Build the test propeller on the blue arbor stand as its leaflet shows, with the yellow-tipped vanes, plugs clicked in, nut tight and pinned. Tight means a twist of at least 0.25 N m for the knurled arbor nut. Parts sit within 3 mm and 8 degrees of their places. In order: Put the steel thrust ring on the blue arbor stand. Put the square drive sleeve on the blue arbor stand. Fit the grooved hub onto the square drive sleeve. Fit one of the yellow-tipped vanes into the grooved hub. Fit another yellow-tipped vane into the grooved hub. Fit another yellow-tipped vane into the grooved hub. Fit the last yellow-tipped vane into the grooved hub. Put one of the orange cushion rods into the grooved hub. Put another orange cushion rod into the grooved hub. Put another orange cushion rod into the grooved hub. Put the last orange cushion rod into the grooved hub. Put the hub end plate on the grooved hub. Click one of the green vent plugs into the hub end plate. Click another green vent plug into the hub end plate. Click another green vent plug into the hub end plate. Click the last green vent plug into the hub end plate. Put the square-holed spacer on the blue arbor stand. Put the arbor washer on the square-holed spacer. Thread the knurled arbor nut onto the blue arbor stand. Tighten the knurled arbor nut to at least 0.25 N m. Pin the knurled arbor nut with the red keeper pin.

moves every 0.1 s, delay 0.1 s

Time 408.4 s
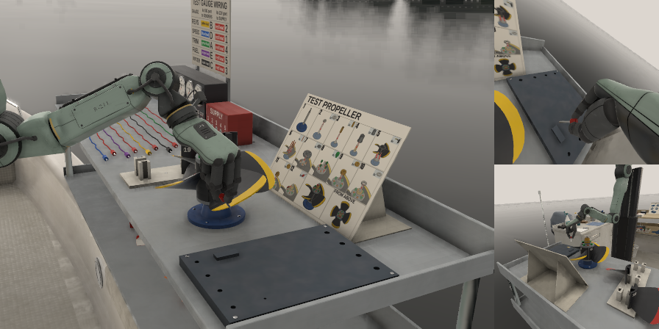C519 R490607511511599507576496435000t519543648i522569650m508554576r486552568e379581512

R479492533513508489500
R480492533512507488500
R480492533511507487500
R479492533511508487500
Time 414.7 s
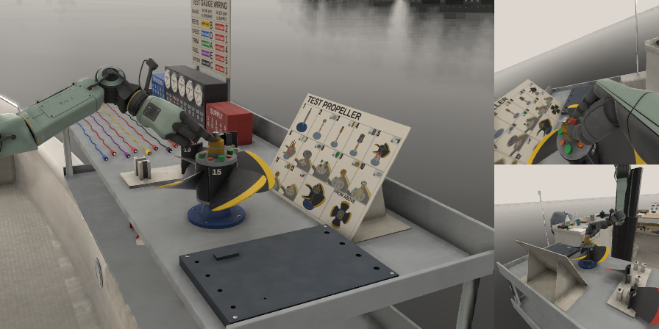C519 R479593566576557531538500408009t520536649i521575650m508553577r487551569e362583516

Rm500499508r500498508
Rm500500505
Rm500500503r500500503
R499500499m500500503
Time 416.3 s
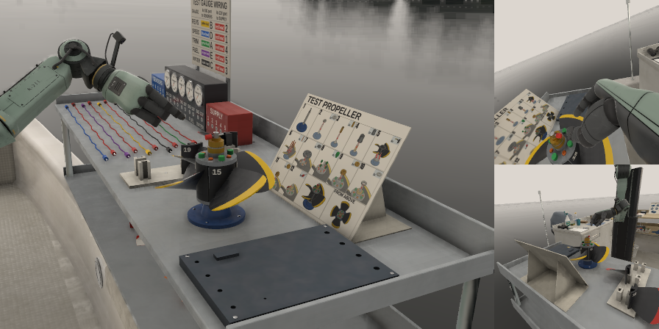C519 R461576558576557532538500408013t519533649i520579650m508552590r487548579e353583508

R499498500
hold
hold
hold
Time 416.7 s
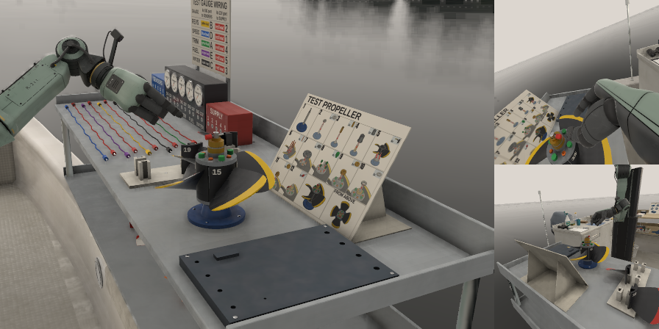C519 R461576558576557531538500408013t519533649i520579650m508552590r487548579e353583508

hold
hold
hold
hold
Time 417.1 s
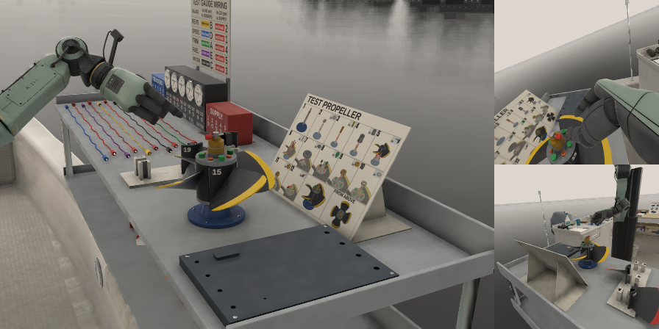C519 R461576558576557531538500408013t519533649i520579650m508552590r487548579e353583508

hold
hold
hold
hold
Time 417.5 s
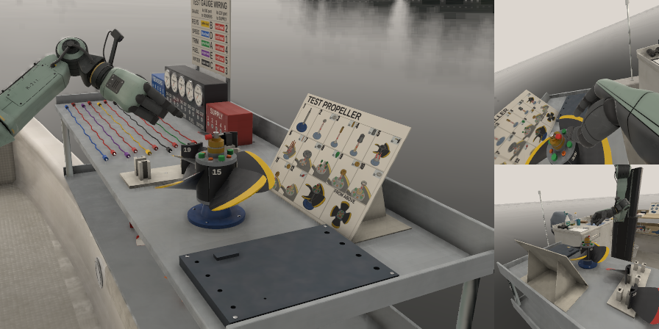C519 R461576558576557531538500408013t519533649i520579650m508552590r487548579e353583508

done
